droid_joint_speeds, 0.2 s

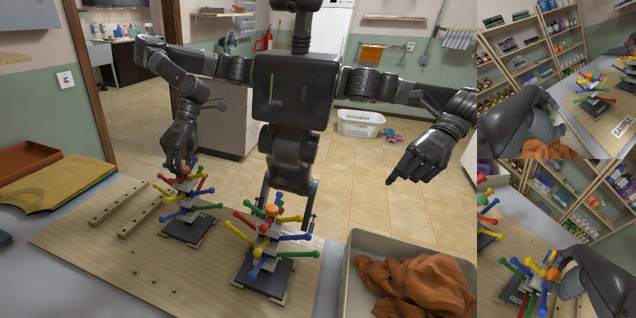R joints 114 54 -117 125 60 -66 81, 441 -202 245, -1 1 -100, 100 -3 -1, 23, tips 15 28 124, 24 67 125, 6 66 124, -10 43 56, -22 42 51. L joints 114 103 -105 127 102 -46 10, 361 324 313, 15 -39 -91, -93 26 -26, 18, tips 15 -24 124, 16 -70 125, 6 -44 74, -10 -40 66, -22 -39 60. Torso joints 373. Base. Camera 959 189 644, -80 -34 -50, -40 92 2

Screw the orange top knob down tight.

[-0.21, -0.76, 0.24, -0.26, 0.31, -1.48, 2.15, 0.91, 0.000, 0.000, 0.000, 0.000, 0.000, 0.000, 0.000, 0.000, 0.000, 0.000, 0.000, 0.000, 0.000, 0.000, 0.000, 0.00, 0.00, 0.00, 0.00, 0.00, 0.00, 0.00, 0.82, 0.000, 0.000, 0.000, 0.000, 0.000, 0.000, 0.000, 0.000, 0.000, 0.000, 0.000, 0.000, 0.000, 0.000, 0.000, 0.001, 0.000, 0.000, 0.00]
